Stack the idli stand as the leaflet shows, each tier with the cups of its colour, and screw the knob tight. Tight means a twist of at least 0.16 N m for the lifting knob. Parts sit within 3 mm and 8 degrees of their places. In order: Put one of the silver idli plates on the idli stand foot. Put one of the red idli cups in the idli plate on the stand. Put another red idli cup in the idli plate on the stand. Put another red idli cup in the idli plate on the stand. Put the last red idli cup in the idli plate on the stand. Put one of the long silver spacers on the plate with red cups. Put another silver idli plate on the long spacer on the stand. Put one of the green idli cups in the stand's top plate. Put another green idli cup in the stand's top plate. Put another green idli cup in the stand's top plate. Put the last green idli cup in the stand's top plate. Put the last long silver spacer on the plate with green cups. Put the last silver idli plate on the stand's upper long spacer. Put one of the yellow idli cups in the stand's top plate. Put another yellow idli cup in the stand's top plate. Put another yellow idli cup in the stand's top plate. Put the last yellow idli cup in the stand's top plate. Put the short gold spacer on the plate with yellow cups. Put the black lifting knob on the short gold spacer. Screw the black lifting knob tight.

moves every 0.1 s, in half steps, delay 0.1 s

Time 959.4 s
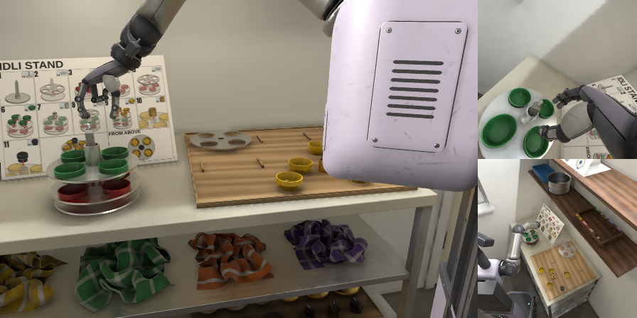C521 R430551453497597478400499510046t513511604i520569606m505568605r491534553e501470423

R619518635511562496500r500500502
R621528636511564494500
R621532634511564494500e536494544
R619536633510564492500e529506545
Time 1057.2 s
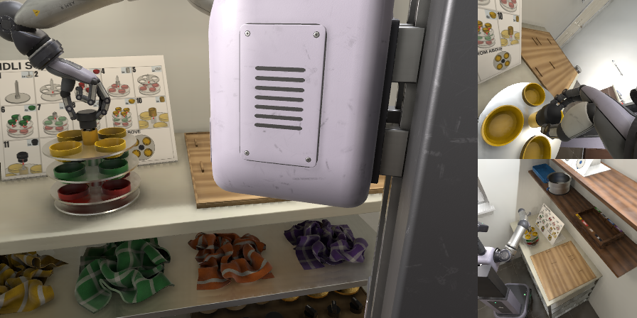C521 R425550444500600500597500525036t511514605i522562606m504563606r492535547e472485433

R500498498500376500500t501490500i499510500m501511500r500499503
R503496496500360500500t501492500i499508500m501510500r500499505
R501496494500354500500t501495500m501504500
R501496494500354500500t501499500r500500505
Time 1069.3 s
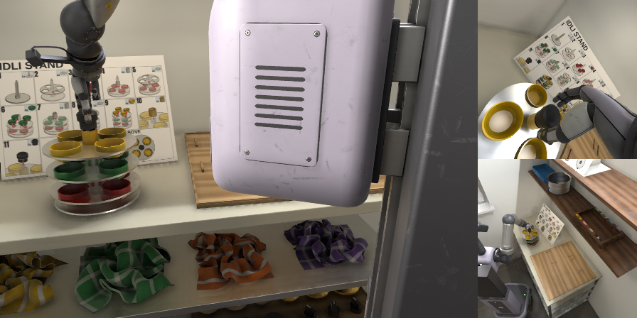C521 R424550445500600501452500588054t512506605i520572606m505573606r492534555e487453411

R501500496500352500500
R498498498500352502500
R501496496500352502500
R503498496498354500500
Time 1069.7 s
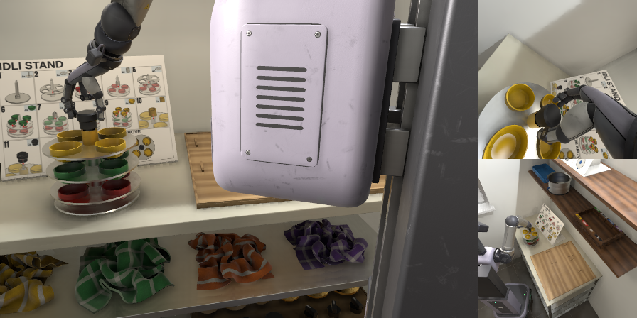C521 R424550444500600501403500524054t512506605i520572606m505573606r492534555e492453416

R506500499498354498500
R506500501500354498500
R504500499500352498500e451570551
R502500498500352500500
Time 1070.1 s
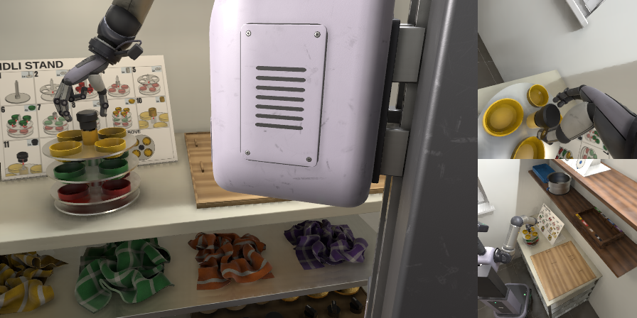C521 R424550444500600500416500445054t512506605i520572606m505573606r492534555e488460425

R502500498500352500500
R502500498500354500500e429586510
R504498499500354498500
R503498496500360498500
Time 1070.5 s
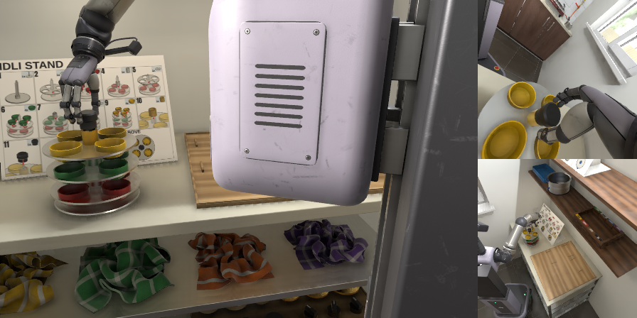C521 R424551444499600501484500401054t512506605i520572606m505573606r492534555e479472430

R501498494498394498500
R501498496
hold
R502498498500494500500
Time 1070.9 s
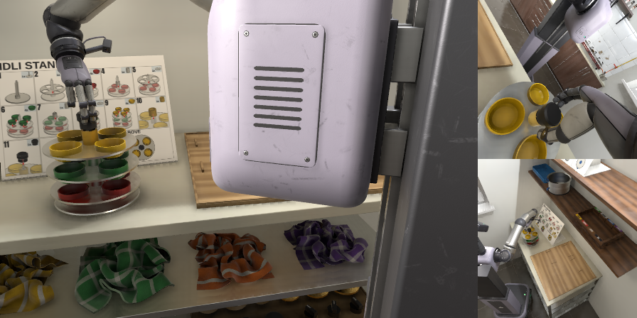C521 R424551444500600500546500411054t512506605i520572606m505573606r492534555e470482428

hold
hold
Rt500507500i500494500m500492500
Rt500512500i500489500m500488500
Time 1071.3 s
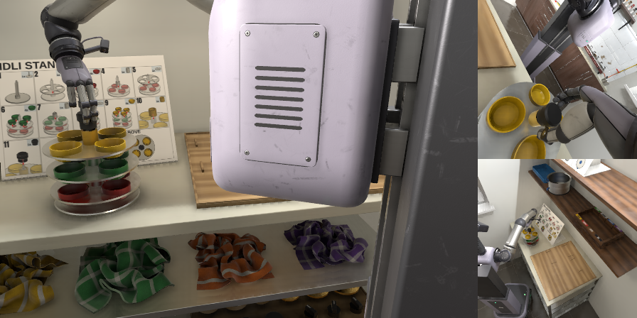C521 R424551444500600500549500413054t512506605i520572606m505573606r492534555e469483428

R502500498t500511500i500489500m500488500
Rt500510500i499487500m500487500
R500500498502508500500t501504499i499496499m500497499
R500500498502522500500t502518496i498491497m500492496r500501499
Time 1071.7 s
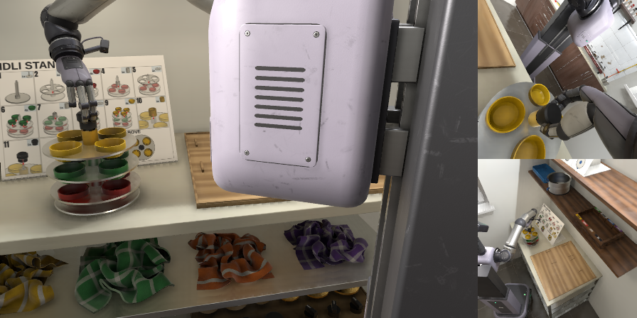C521 R424551444500600500549500413035t512515605i521562606m505562607r492534555e469483428

R500500500500560500500t503531489i498486495m499486493r500500497
R500498500500600500500t504534487i498483495m499484493e543452517
R500498498500630500500t504534487i498481495m499482493r500500498
R500498498500644500500r500500498
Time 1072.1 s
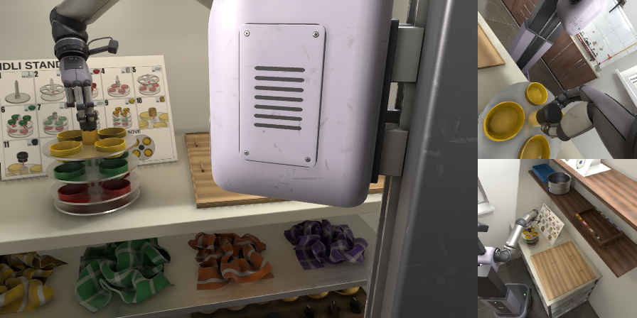C521 R424551444500600500525500403032t512517604i520562605m505561605r492534553e473479429

R501498496500650500500r500500498e571416492
R498498498500650502500r500500498
R498498498500650500500e561420464
R498498498500650500500t503535487r500500498
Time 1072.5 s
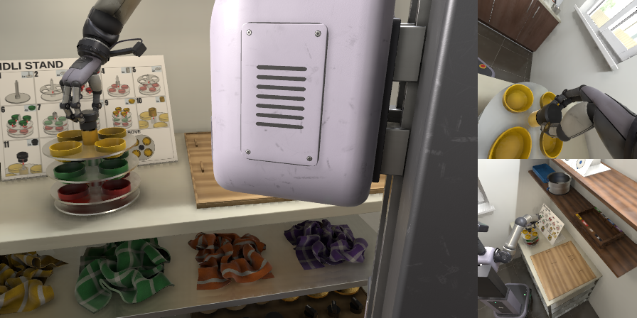C521 R424551444500600500447500415032t513516604i520560605m504561605r492534550e484466429

R500498498500650500500e542436447
R500498500500650500500
R500498500500650500500t503535487r500501499
R500498500500650500500
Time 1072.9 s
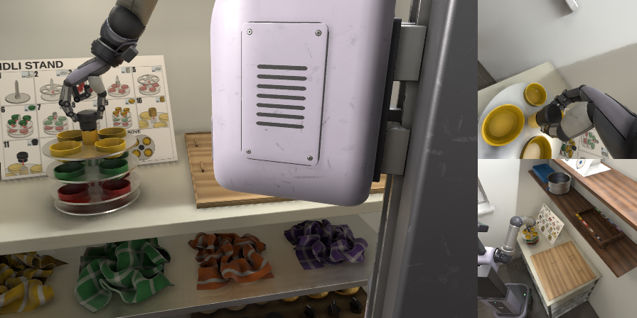C521 R424551444500600499402500483032t512516604i520560605m504560605r492534548e491456422

R500498500500650498500
R500498500500648498500e476498466
R500498498502648498500r499501499
R500498498502648498500
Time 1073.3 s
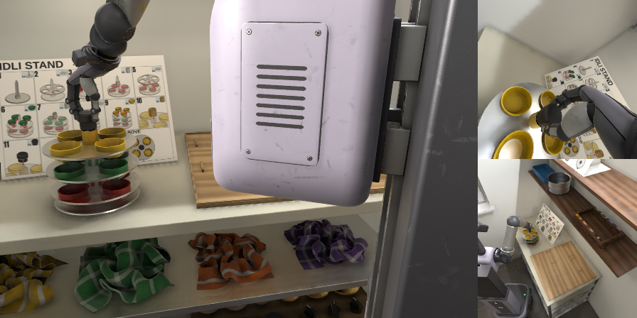C521 R424551444500600499421501562032t512516604i521560605m504560605r492535548e492453417

R500498498502650498500
R500498498500650500500
R500498498500650500500
R501498496500642500500e427558489
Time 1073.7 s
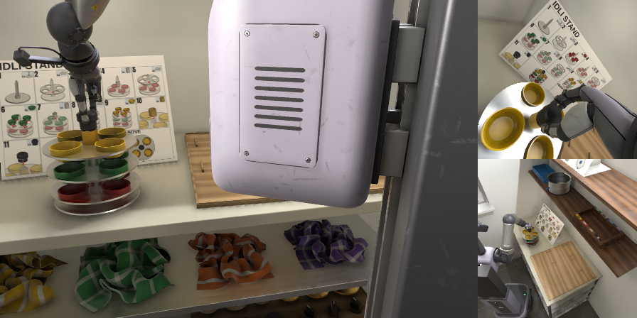C521 R424551444500600500493500600032t511516604i521559605m504560605r491536547e482456411

R501498496500602498500
R501498496500556498500
hold
R501498496t504529491i498487497m501487496r500501500
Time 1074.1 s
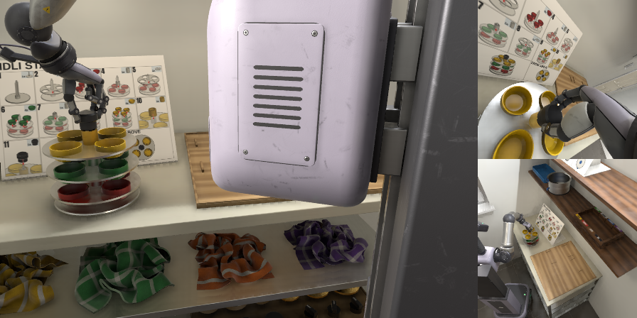C521 R424551444500600500554500584032t511516604i521560605m504560605r491536547e473464409

Rt504526492i498488497m501488496
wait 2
Rt502513497i499493498m500493498
R500496498t500499500i500499500m500499500
Rt500498500i500501500m500501500
R500496498500494500500t500498500i500503500m500502500
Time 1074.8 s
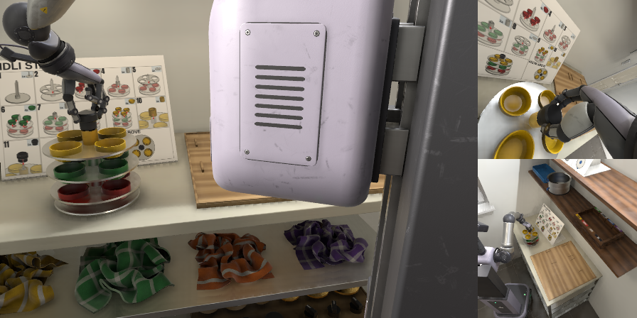C521 R425551444500600500555500583035t511514604i521561606m505562606r491537547e472464409

R500496498500454500500t500497500i500504500m500504500
R500496498500408500500t500493500i500507500m500508500r500499502
R502496498500370502500t501492500i499509500m500510500r500498505e567444504
R503498496500354502500t501495500m500506500r501498505
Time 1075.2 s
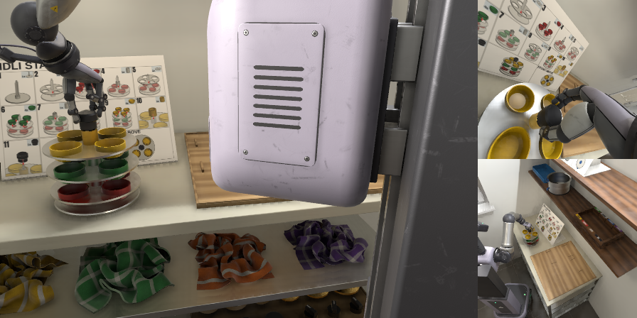C521 R424551445500600500530500595046t511509604i521567606m505568606r491536548e475462410

R503498495500350500500i499503500r501499505
R501498494500348500500r500499504
R501500494500348500500t500501500e574480554
R501500494500348500500
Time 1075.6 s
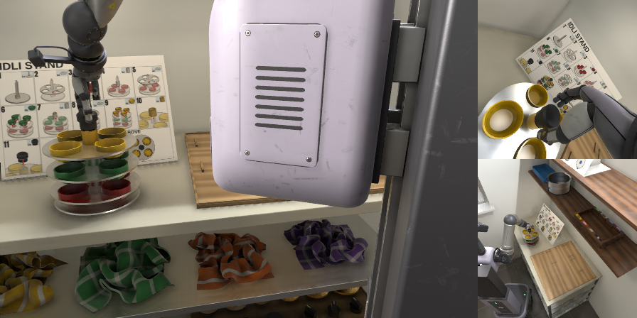C521 R424550445500600500449500586054t512506604i520572606m505573606r492534554e487454413

R501500494500356500500
R501498494500364500500
R499496496500366500500
R501498496500360500500e475530532
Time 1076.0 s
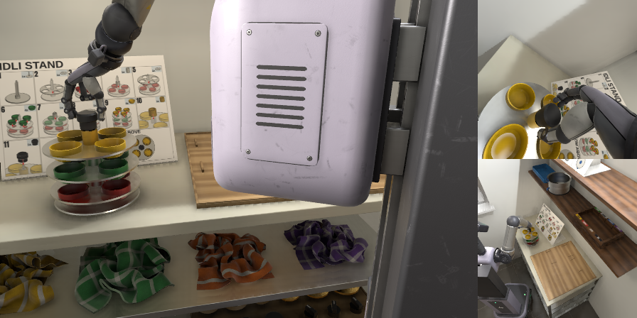C521 R424551444500600501403500523053t512506604i520572606m505573606r491534555e493453418

R502500498498354500500
R504500499498350500500
R504500499498348498500
R505500497500348498500
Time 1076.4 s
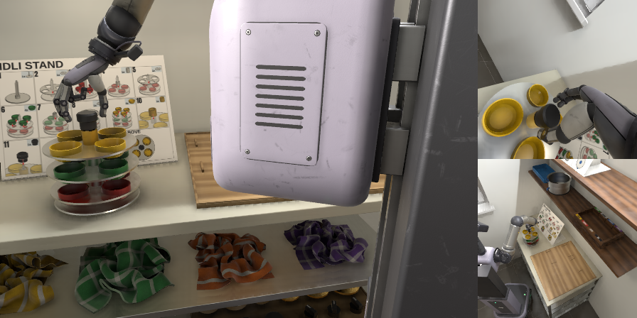C521 R424551444499600500416500445053t512507604i520572606m505573606r491534555e489459424

R504500499500348498500e438582532
R504498499500350500500
R504498499500350500500
R502498498500350498500
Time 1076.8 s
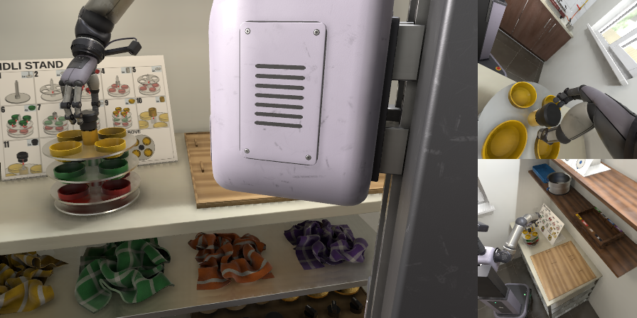C521 R424551444499600501486501401053t512507604i520572606m505573606r491534555e480471430

R501498496498378498500
R501498496498424498500
hold
hold
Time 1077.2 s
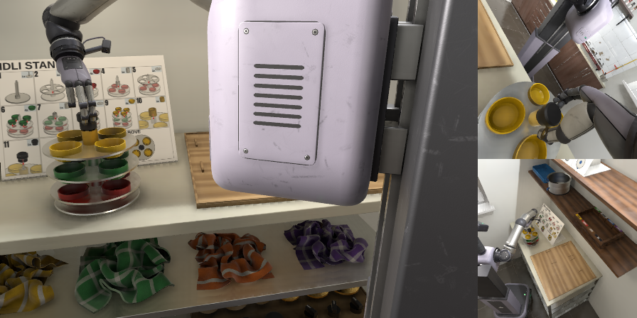C521 R424551444500600500547500412053t512507604i520572606m505573606r491534555e470482429

hold
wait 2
Rt500501500m500499500
Rt500509500i500492500m500491500
R500500498t500512500i500489500m500488500
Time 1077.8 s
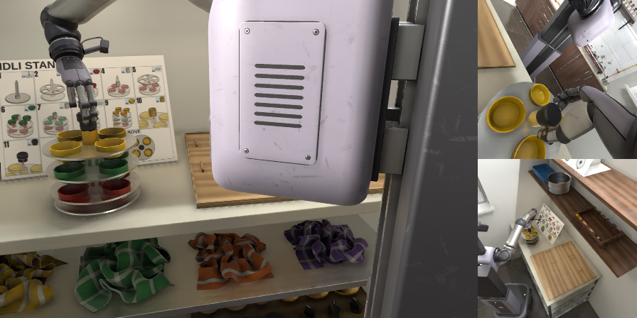C521 R424551444500600500549500413053t512507604i520572606m505572606r491534555e470483428

Rt500512500i500489500m500487500
Rt500510500i500487500m500487500
R500500498502508500500t501504499i500496499m500496498
R500500498502522500500t502519495i499491497m500491495r500500498e506490499
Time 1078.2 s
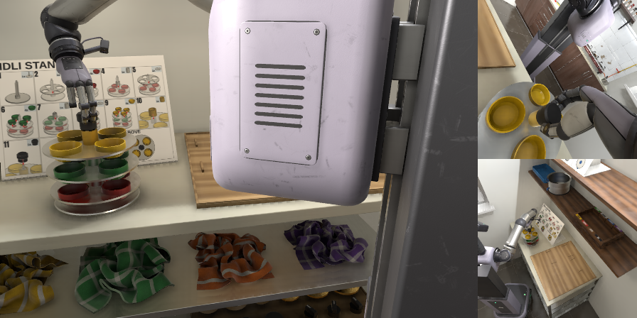C521 R424551444500600500549500413034t512515605i520562606m505562607r491534555e470483428

R500500500502560500500t503532489i498486495m499486493
R500498498500600500500t504534487i498483495m499484493r500500497
R500498498500630502500t503530490i498485496m500485495e562432517
R500498498500644502500t502522494i498488497m500488496r500500498
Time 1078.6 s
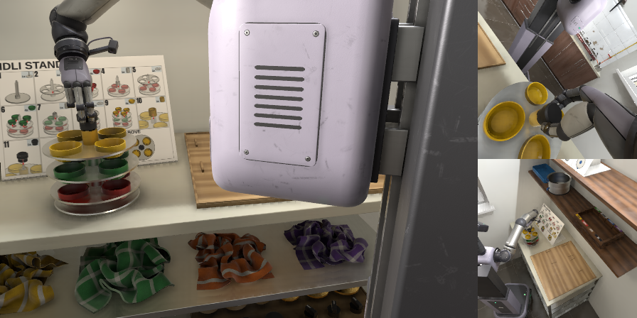C521 R424551444500600501525501403032t513517604i521561605m505562605r491534553e473479429

R501498496500648500500t502524493i497487497m500487496r500500498
R500498498498650500500t503528491i497486496m499486495r500500498e568418479
R498498498498650500500t503531489i498484496m499484495r500501498
R498498498500650502500t503533487m500484494r500501498
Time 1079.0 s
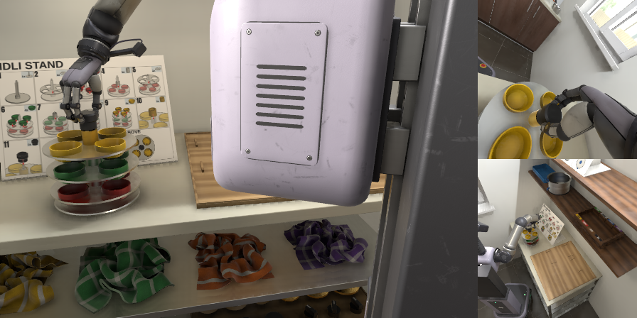C521 R424551444500600500447500415032t513516604i520561605m505561605r491534550e484466430

R498498498500650500500r500501498e545438450
R498498498500650500500
R498498500500650500500
R500498500502650500500t505534487r500501499e524476481
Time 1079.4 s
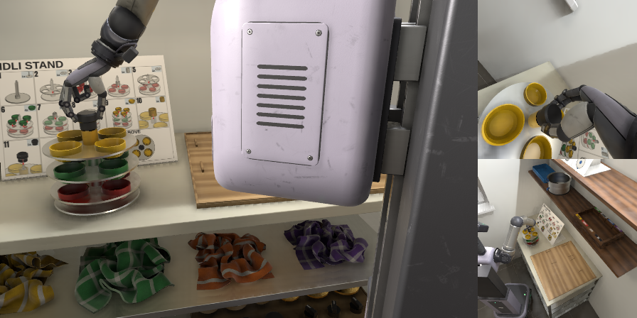C521 R424551444500600499402500483032t511516604i521560605m506561605r491535548e492456423

R500498498502650498500e503488478
R500498498500650498500
R500498498500648500500
R500498498502648500500
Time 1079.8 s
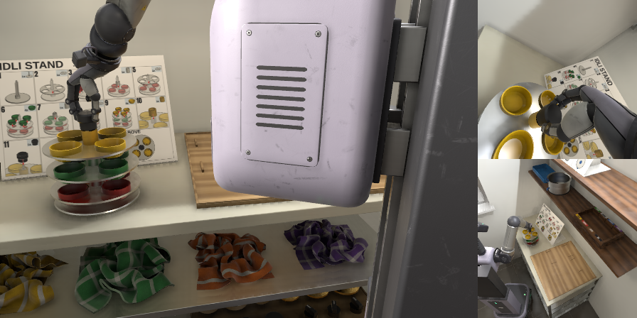C521 R424551444500600500421500562032t512516604i521560605m506561605r491536547e493453418

R500498498502648500500
R500498498500650500500
R498498498500650500500e421552479
R499498496498642500500
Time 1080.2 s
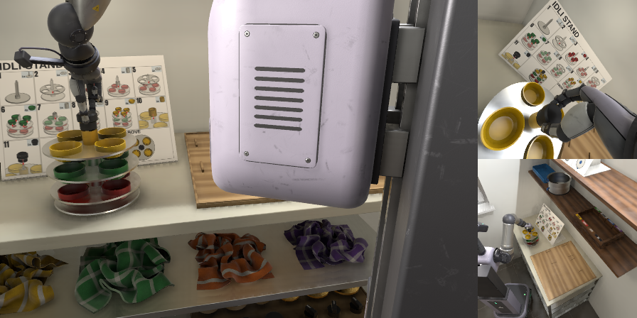C521 R425551444499600500493500600032t512516604i521560605m506561605r491536547e482456411

R499498496500602498500
Rt506534487
R499498496500520500500
Rt505527492i497488497m499488496
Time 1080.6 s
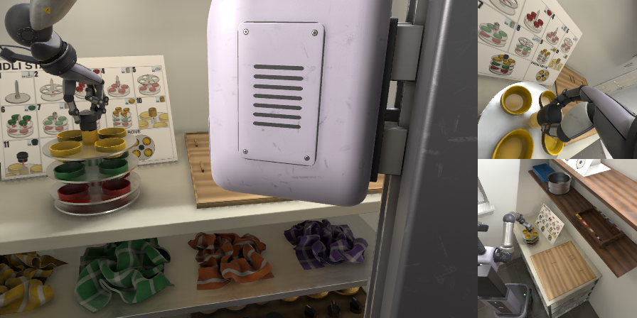C521 R425551444500600500554500584032t512516604i521560605m506561605r491536547e473464410

Rt505524493i497490497m499489496
hold
R500498498500500500500t503524493
hold
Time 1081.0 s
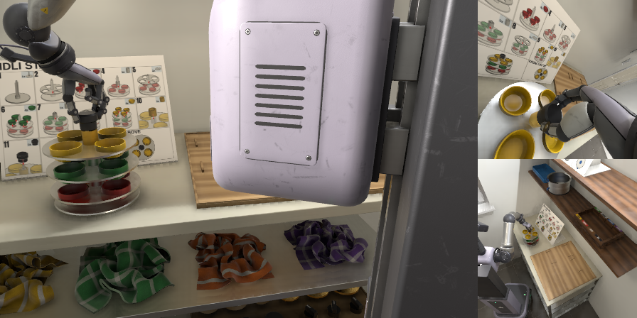C521 R425551444500600500556500583032t514517604i520561605m505561605r491536547e472464410

hold
R500496498t501512498i499494499m500494499
Rt501500500i500501500m500500501
Rt500499500i500502500m500502500
R500496498500492500500t500498500i500503500m500503500
R500496500500454500500t500497500i500503500m500503499
R500496500500408500500t500492500i500507500m500507500r500499502e544458495
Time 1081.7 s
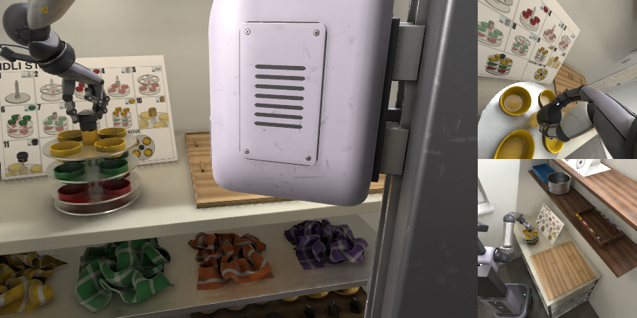C521 R424551444500600500555500583037t514514604i520564605m505564606r491536547e472464410

R500498498500372500500t499492500i500507500m500507500r500499504
R503498496500354500500t499495500r500499504
R503498495500348500500r500499505e577454524
R503498495500348500500r500499504
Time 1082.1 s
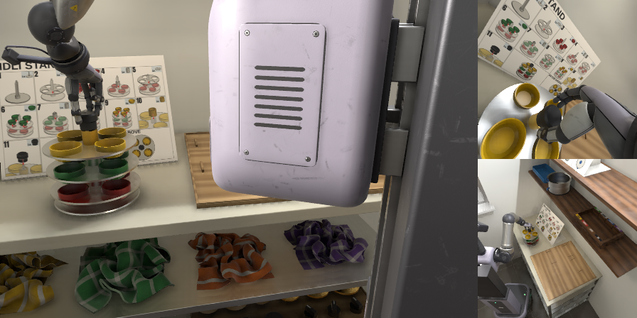C521 R424551445500600500500500600052t513507604i520571605m505571605r491535550e480457410

R501498494500348500500r500499503
R502500492500348500500r500500502
R501500494500350500500
R501500496500352500500
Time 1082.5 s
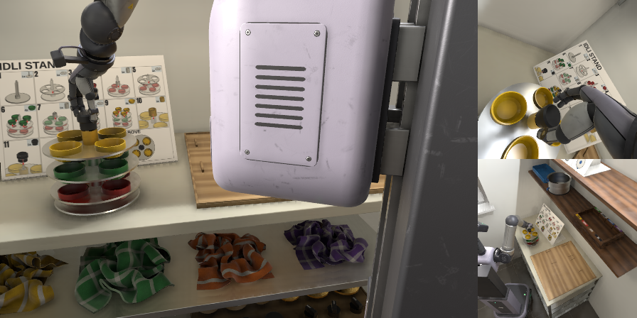C521 R424551444500600500425500566053t513506604i520572605m505572605r491534555e492453417

R500498498500352500500
R501498496500350500500
R504500499498350500500
R506500501498350498500
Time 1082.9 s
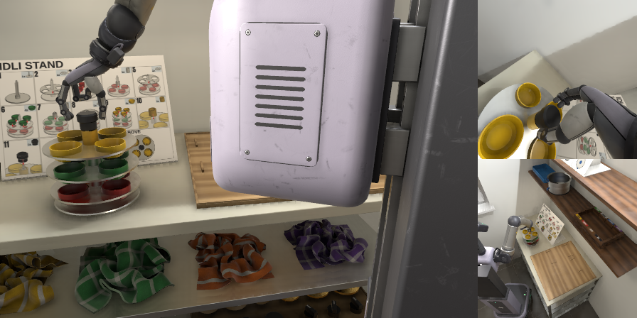C521 R424551444499600501401500488053t513506604i520572605m505572605r491534555e491455421

R504500499500350498500
R502498498500348498500e441578539
R503498496500348498500
R504498499500348498500
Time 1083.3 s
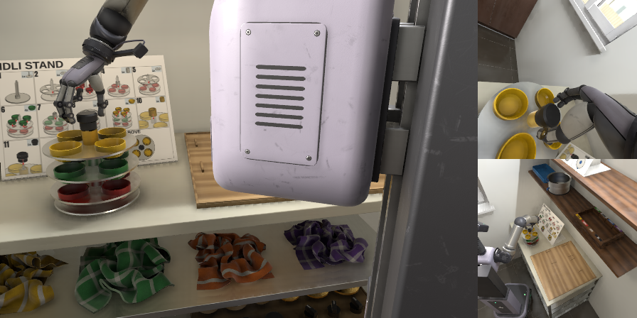C521 R424551444499600501443500418053t513506604i520572605m505572605r491534555e485465430

R504500499498350498500e424586492
R502500498498354498500
R501498496498392498500
R501498494498438500500
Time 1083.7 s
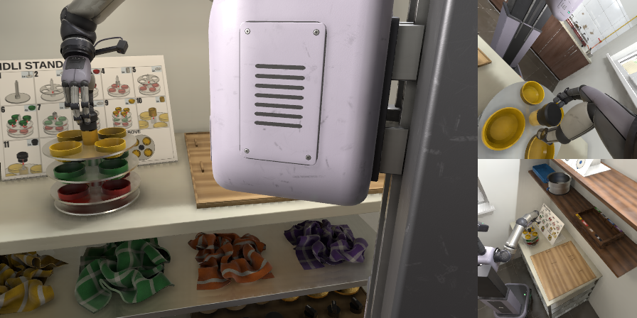C521 R424551445500600501523501403053t513506604i520572605m505572605r491534555e473479430

hold
hold
R502498498
hold
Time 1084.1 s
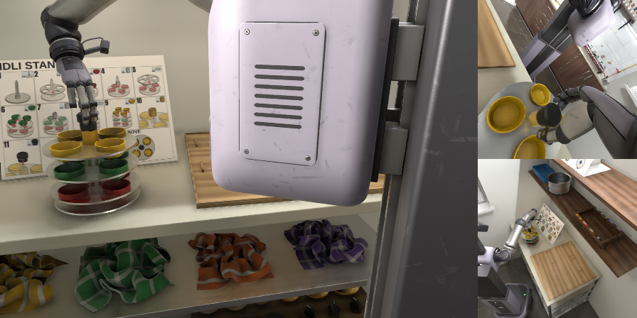C521 R425551444500600500549500413053t513506604i520572605m505572605r491534555e470483428

Rt500508500i500492500m500492500
Rt500513500i500488500m500488500
R500500498t500512500i500488500m500488500
Rt500511500i500488500m500488500
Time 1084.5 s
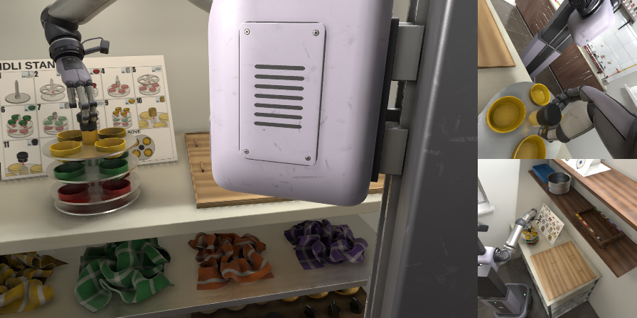C521 R424551444500600500549500413040t513513604i520565605m505565606r491534555e470483428

R500500498502502500500t500504500i500498500m500497499
R500500498502510500500t501518496i499492498m500492496r500500498
R500502500502536500500t503531489i498486495m500487493
R500500498500576500500t504534487i498484495m500484493r500500498
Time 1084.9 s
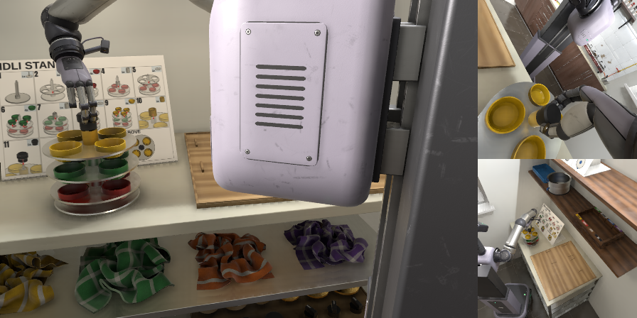C521 R424551444500600500547500412034t513515605i520562606m505561606r491534555e470482428

R500498498500614500500t504535486i498480494m499481493r500500498e553446519
R500498498498638500500t504534487r500500498
R500498498498648500500t503528491i497483496m499484495r500500498
R501498496500650502500i497484496r500500498e572416488
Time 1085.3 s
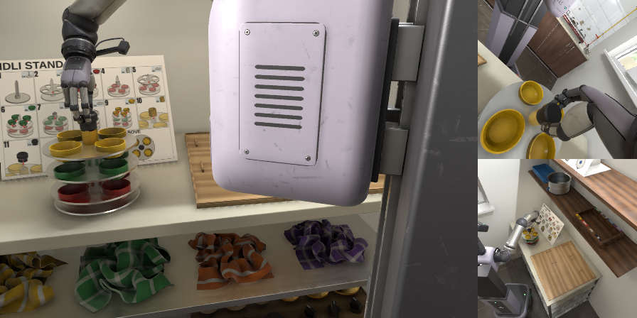C521 R424551444500600501498501400032t512517604i521561605m505561605r491534552e477475431

R501498496500650500500t504532488i497483495m500483494r500500498
R500498498500650500500t505536486i498481494m500482493r500501498
R500498498500650500500i498482495r500501498e550432455
R500498498500650500500m500483494r500501498
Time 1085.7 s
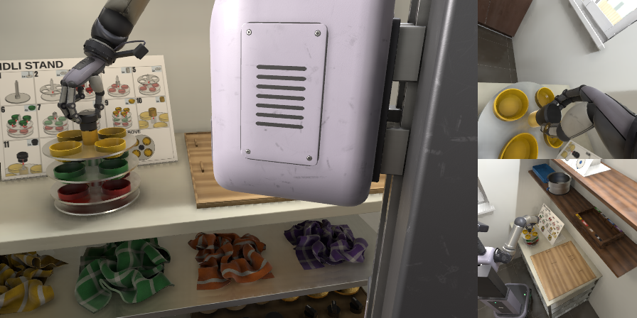C521 R424551444500600500425500434032t512516605i521560605m505560605r491534550e488462428

R500498498500650500500
R501498496500650500500
R501500496500648500500r500501499e510480473
R501500496500648500500
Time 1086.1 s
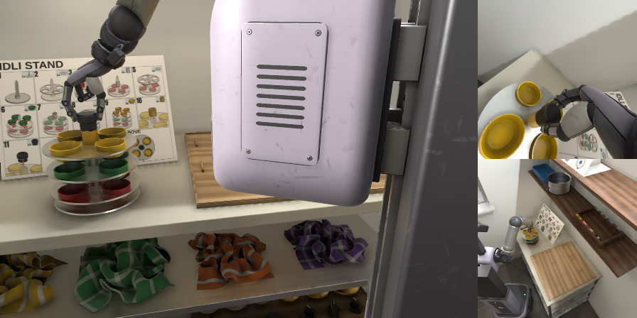C521 R424551444500600500401500512032t512516605i521560605m506560605r491535548e493454421

R501498496502648498500
R499498496502648498500
R499500496502648498500
R497500495500648500500
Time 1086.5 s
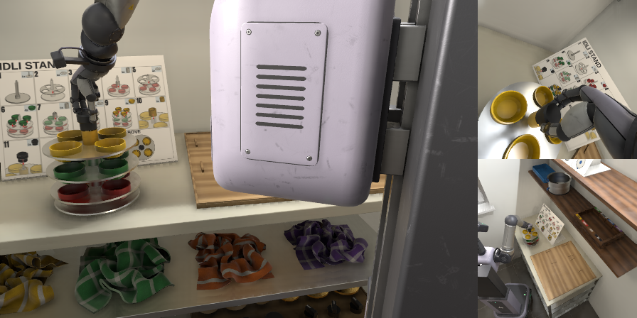C521 R425551445500600500442500582032t513516605i521560605m506560605r491536547e489453413

R497500495500650500500
R497500495500650500500
R497500495500628500500e434558492
R497500495500584500500t506536486
